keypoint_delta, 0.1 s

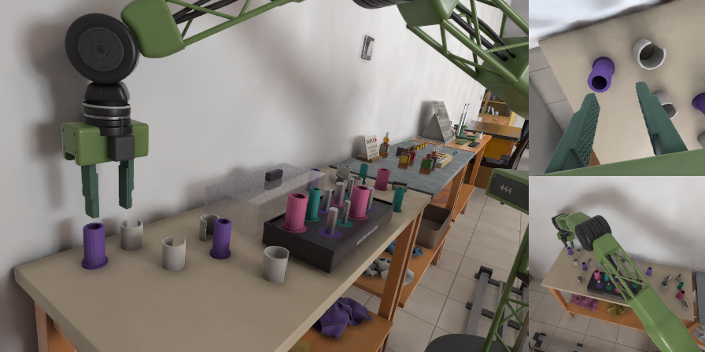R -220 240 513, 1 100 1, 59 -1 81, 45. Base. Camera 332, 3 29 96, 99 -11 0

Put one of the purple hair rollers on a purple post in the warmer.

R483510491498499500498500500 B500500500
